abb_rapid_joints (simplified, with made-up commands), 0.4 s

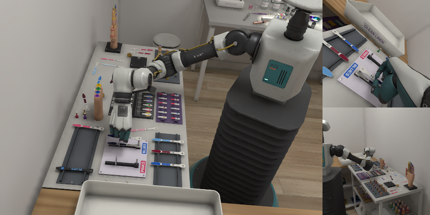R joints 23 54 106 69 -77 -18, 513 -400 49, 0 0 -100, 85 53 0, 0, tips 18 36 106, 19 55 108, 6 43 67, -10 41 60, -22 40 54. Torso joints 214. Base. Camera 1194 26 854, -71 -31 -63, -48 87 11
MoveAbsJ [23.1,54.1,105.7,69.5,-77.2,-17.7], v10, fine, tool0;
g_MoveTo 0.0;
Set_thumb [17.5,35.8,106.1];
Set_index [18.6,55.2,108.0];
Set_middle [6.1,43.5,67.4];
Set_ring [-9.8,41.0,59.8];
Set_little [-21.6,40.4,54.1];
Set_torso [213.7];
Set_base [0.0,0.0,0.0];

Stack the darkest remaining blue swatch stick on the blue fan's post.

MoveAbsJ [22.9,53.2,105.1,68.8,-76.9,-18.3], v20, fine, tool0;
Set_thumb [17.6,37.7,105.1];
Set_index [18.7,52.7,106.7];
Set_middle [6.0,43.5,67.3];
Set_ring [-9.8,41.2,59.7];
Set_little [-21.3,40.4,54.0];
